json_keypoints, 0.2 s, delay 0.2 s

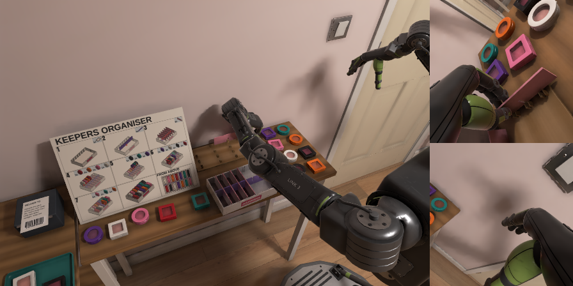R 450 -333 1077, 0 0 -100, 100 0 0, 96, tips 15 -12 123, 21 106 124, 4 106 125, -13 107 122, -28 104 102. L 645 14 820, 24 -3 -97, 18 98 1, 0, tips 15 -41 124, 24 -55 125, 7 -54 125, -10 -40 63, -21 -39 57. Base. Camera -24 613 1621, 61 -39 -69, -54 -84 -1
{"right": {"points": [450.7, -333.4, 1197.2, 392.4, -333.2, 1077.3, 508.4, -333.2, 1077.1], "thumb": [14.9, -11.9, 123.1], "index": [21.1, 105.6, 124.2], "middle": [3.9, 106.2, 125.3], "ring": [-12.6, 106.7, 121.6], "little": [-28.2, 104.3, 102.2]}, "left": {"points": [616.4, 18.3, 936.2, 647.1, 24.1, 819.9, 643.4, 4.5, 819.7], "thumb": [15.1, -41.0, 124.4], "index": [24.1, -54.7, 125.0], "middle": [6.7, -54.3, 125.2], "ring": [-10.1, -40.1, 63.2], "little": [-20.9, -39.2, 56.6]}, "base": [0.0, 0.0, 0.000]}

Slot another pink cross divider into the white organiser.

{"right": {"points": [450.4, -333.4, 1197.2, 392.3, -333.3, 1077.3, 508.3, -333.3, 1077.2]}, "left": {"points": [615.3, 18.3, 953.0, 645.9, 24.1, 836.7, 642.2, 4.4, 836.5], "thumb": [15.9, -52.5, 120.6], "index": [22.9, -49.4, 122.8], "middle": [6.1, -49.3, 122.7], "ring": [-10.1, -40.0, 59.2], "little": [-20.7, -39.3, 53.8]}, "base": [0.0, -0.1, 0.000]}
